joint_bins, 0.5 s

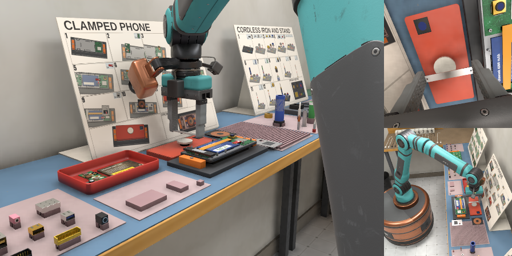R joints 49 19 87 0 74 -127, 572 -592 50, 0 0 -100, -98 20 0, 69. Camera 179 99 248, 47 -85 -24, -88 -48 -1

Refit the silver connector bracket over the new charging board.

132 98 169 128 117 124 144
